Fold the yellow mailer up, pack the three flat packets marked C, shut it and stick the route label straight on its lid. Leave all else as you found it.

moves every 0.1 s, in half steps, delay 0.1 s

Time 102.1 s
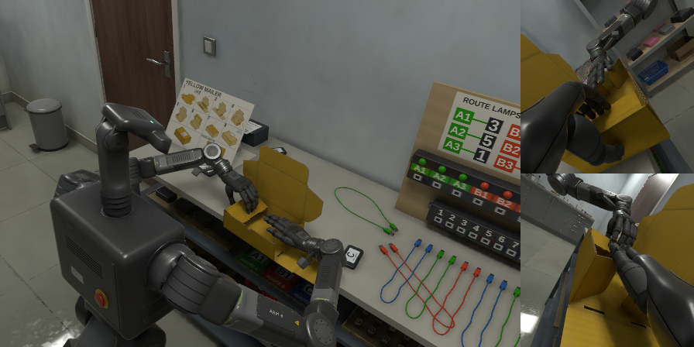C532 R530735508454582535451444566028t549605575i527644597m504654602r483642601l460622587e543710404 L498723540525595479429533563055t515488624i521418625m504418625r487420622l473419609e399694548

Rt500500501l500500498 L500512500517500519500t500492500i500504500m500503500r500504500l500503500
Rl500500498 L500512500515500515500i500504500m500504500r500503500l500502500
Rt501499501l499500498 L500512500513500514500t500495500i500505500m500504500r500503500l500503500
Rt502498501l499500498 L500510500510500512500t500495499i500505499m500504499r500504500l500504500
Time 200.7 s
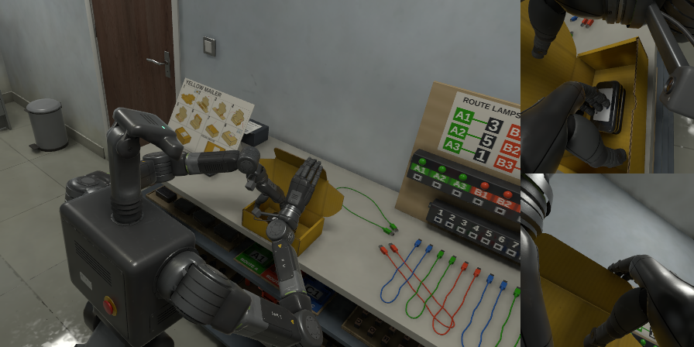C532 R550681531551504586502400504096t515488623i522609623m504607625r487608621l472604602e537721413 L521719530488599501401488505071t515496624i521411626m504410626r487410622l472408608e428684541

R492538492522500487500i499497501r500499501
R494540494520498489500i499495502 Lm500498500
R492544492508498496500
R490546488492500504500i499493502r501496501 Lm500499500
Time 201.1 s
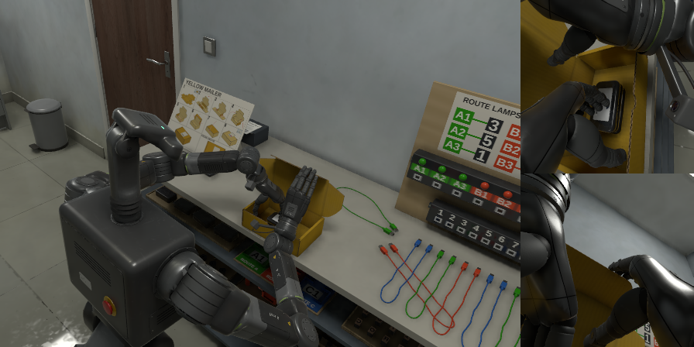C532 R548688529550490586495400492096t515488623i521609623m504608625r487609621l472604602e536723413 L521719530488599501401488505071t515496624i521410625m504409625r487410622l472408608e428684541

R489544482480500513500m501497500 Lm500499501
R489540478475500517500i499493502r501496501
R489536476471500519500i499494502
R491528480467502519500m500498501 Li499500500
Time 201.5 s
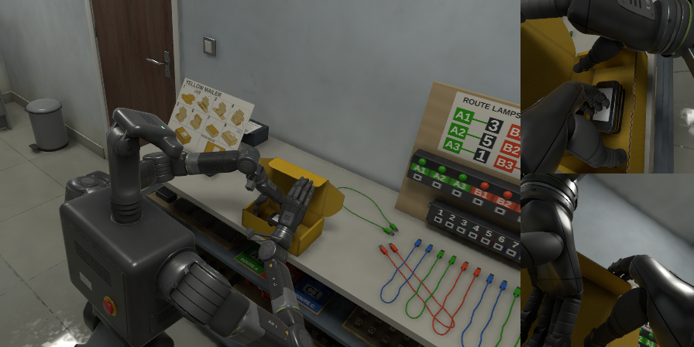C532 R546695526551505586503400504096t515488623i521606624m505606625r488606622l472604602e534726407 L521719530488599501401488505071t515496624i521410625m504409625r487410622l472408608e428684541

R495522486467500519500r499499501e503500476
R500518494467500519500e518486487
R504516500467500519500 Lm500500502
R508516506467500521500m499498501
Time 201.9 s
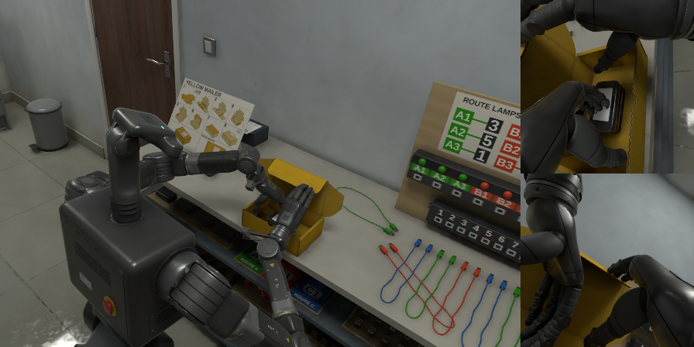C532 R545701523548534581517406530096t515488623i521604625m505607625r488606622l472604602e536725402 L521719530488599501401488505071t515496624i520410625m504410625r487410622l472408608e428684541

R515516513469500521500m499498500r500500499
R519516521471500517500i500499500r500501499
R523514527478500513500i500499500m499495501 Li501500500
R512502512484498511500i500501500m499494501
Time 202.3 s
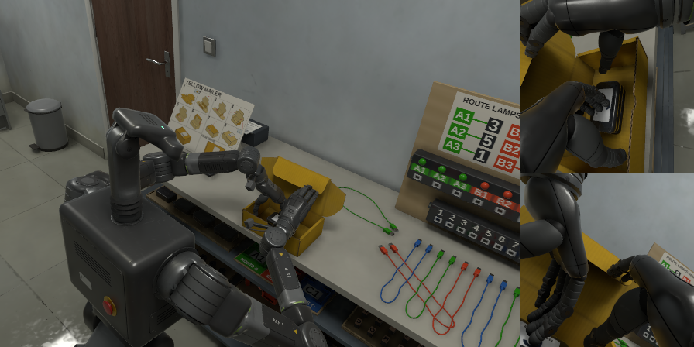C532 R548704526544553573526415546096t515488623i520602625m504609625r487606622l472604602e540720405 L521719530488599501401488505070t515496624i520410625m504411626r487410622l472408608e428684541

R489478472486494511500i501503499
R474452439491490514500m499494501e540456458
R473434433495490520500m499495501e542452456
R482430443499492524500t500502501i500499501m499494501r500498500l500498501e535454465 Lm500497501
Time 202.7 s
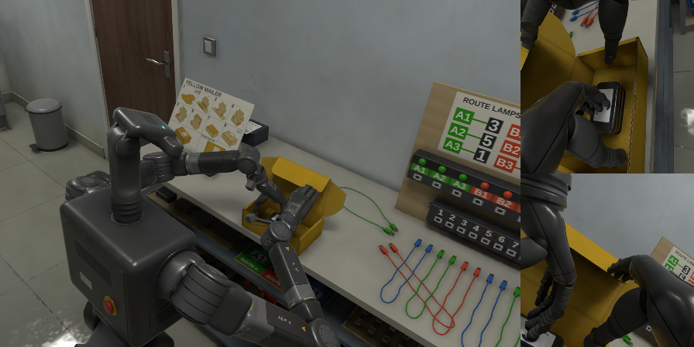C532 R545698518534563570532422554096t515488623i521605624m503604626r487606622l472604602e548711400 L521719530488599501401488505070t515496624i521410625m504411626r487410622l472408608e428684541

R488432454501494526500m500495500e529458475 Lm500497501
R497440464501496526500t500505501i500495501m501500499r500495500l500497502
R499446468499498528500t500511503i500493502m501501500r500497500
R499454474501498522500t500502500i500499500m500501500 Lm500496501
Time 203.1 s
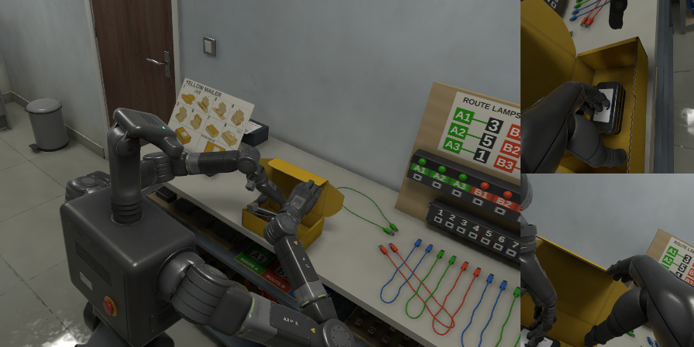C532 R543686510519567571545429555091t515494625i521600626m504601625r487602622l472601604e553703396 L521719530488599501401488505070t515496624i521410625m504411625r487410622l472408608e428684541

R497474486500498512500
hold
Rt500499500
hold
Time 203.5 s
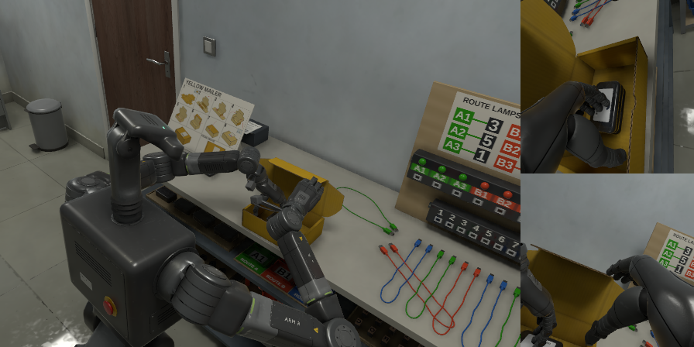C532 R543683508515568572548432555093t515493624i521601625m504601626r487602622l472601604e554701395 L521719530488599501401488505070t515496624i521410625m504411625r487410622l472408608e428684541

hold
Li499500500m500496501
R498500500
hold
hold
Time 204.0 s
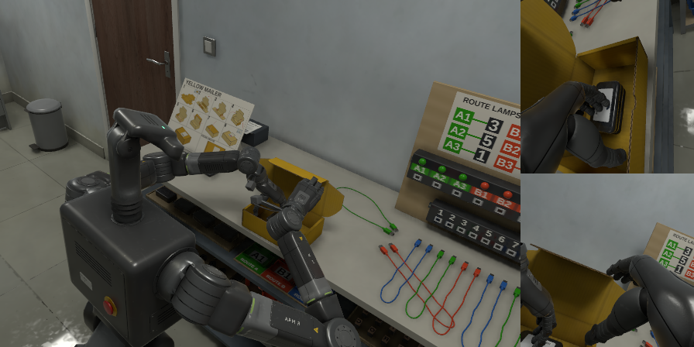C532 R543683508515568572548432555093t515493624i521601625m504601626r487602622l472601604e554702395 L521719530488599501401488505071t515496624i521410625m504411625r487410622l472408608e428684541

Lm500496501
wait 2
R522508487497498514500r500499500 Li500500501
R547516474493496530500m500501500
R561518466493494538500t500505501i500497501m500499500 Lm499496501
R559518466493492538500t500501500i500498500r500499500l500499500 Li501501500
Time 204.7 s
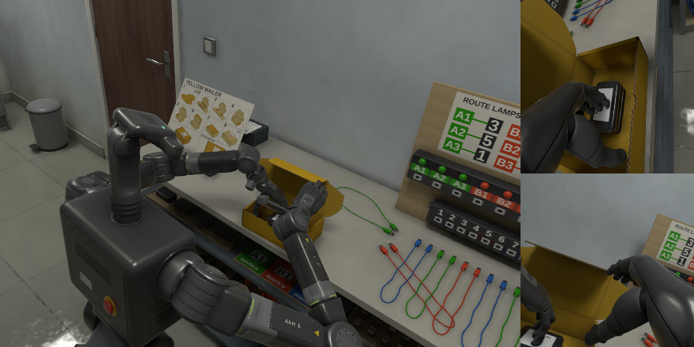C532 R548685505505572570555440558093t515493624i521601625m504601626r488601621l472601604e555698387 L521719530488599501401488505071t515496624i521410626m504410625r487410622l472408608e428684542

R559520466491492538500t500505501i500497501e508454436
R559520468491494538500t500499500i500500499m500499500r500499500e506454444
R559520468493494538500t500504501i500499500 Li501501500
R557522470494494540500t500499499i500501499m500499500r500499500l500500501 Lm500497501
